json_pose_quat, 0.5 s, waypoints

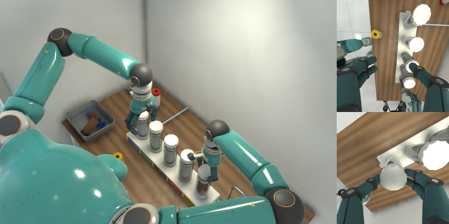R 409 -218 209, 0 1 -100, 60 80 1, 47, tips 0 -32 145, 12 32 146, -12 32 146. L 375 48 312, 1 0 -100, 98 -22 1, 70, tips 0 44 145, 12 -43 147, -12 -43 147. Base. Camera -143 -412 1128, 56 38 -73, 60 -80 4
{"right": {"position": [0.409, -0.218, 0.209], "rotation": [0.001, -0.318, -0.948, -0.006], "gripper": 0.047, "thumb": [0.000, -0.032, 0.145], "index": [0.012, 0.032, 0.146], "middle": [-0.012, 0.032, 0.146]}, "left": {"position": [0.375, 0.048, 0.312], "rotation": [0.001, 0.781, 0.625, 0.005], "gripper": 0.070, "thumb": [0.000, 0.044, 0.145], "index": [0.012, -0.043, 0.147], "middle": [-0.012, -0.043, 0.147]}, "base": [0.000, 0.000, 0.000]}

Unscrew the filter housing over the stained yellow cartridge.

{"right": {"position": [0.408, -0.217, 0.209], "rotation": [-0.002, -0.411, -0.912, -0.004], "gripper": 0.054, "thumb": [0.000, -0.037, 0.145], "index": [0.012, 0.036, 0.147], "middle": [-0.012, 0.036, 0.147]}, "left": {"position": [0.375, 0.047, 0.311], "thumb": [0.000, 0.044, 0.146]}}
